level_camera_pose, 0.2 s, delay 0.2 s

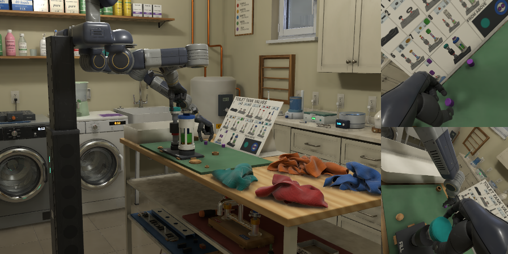R -77 216 2092, 0 100 0, 39 0 92, 34, tips 15 12 124, 15 79 126, 6 45 63, -10 43 56, -22 41 51. L 81 409 2280, 0 100 0, -96 0 -30, 16, tips 15 -26 124, 15 -69 125, 6 -43 74, -10 -40 66, -22 -39 60. Base. Camera 451, 0 15 99, 100 0 0
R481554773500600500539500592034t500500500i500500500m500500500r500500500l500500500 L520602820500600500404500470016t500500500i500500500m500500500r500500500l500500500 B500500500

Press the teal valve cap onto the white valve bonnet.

R481548773500600500539500592046t500491500i500509500m500499505r500500503l500499503 L521605820500600500404500470006t501490498i501510498r500500499l501500498
